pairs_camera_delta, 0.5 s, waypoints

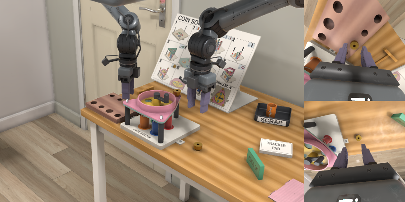R 150 16 1393, -2 90 44, 71 32 -63, 42. L -94 -29 1686, -2 90 44, 27 -42 87, 42. Base. Camera 770, 2 -90 -44

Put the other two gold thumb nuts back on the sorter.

R: position x=+7 y=+46 z=-1 rotation rx=+1.0 ry=-52.3 rz=-26.0 | L: position x=+0 y=+0 z=+0 | base forward=+0 left=+0 turn_left=+0.0
